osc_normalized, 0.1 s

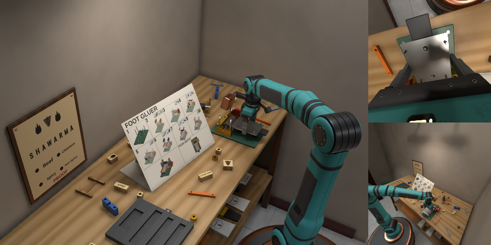R 423 -327 59, 0 0 -100, 0 100 0, 94. Base. Camera -43 1081 1110, 41 -70 -58, -86 -51 2

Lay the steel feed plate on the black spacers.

[0.004, -0.004, 0.010, 0.000, 0.000, 0.000, -0.49, 0.000, 0.000, 0.000]
